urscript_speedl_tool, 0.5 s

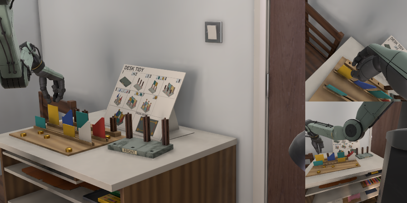R -467 443 2177, 2 100 1, 70 -2 72, 15, tips 20 39 148, 31 73 150, 8 73 150, -13 48 80. Base. Camera 581, -1 21 98, 100 4 0

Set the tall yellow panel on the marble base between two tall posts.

speedl(in_tool([0.009, -0.001, 0.007, 0.00, 0.01, 0.01]), a=5)
rq_move(221)
set_thumb([0.000, 0.000, 0.000])
set_index([0.000, 0.000, 0.000])
set_middle([0.000, 0.000, 0.000])
set_ring([0.000, 0.000, 0.000])
set_base([0.000, 0.000, 0.000])
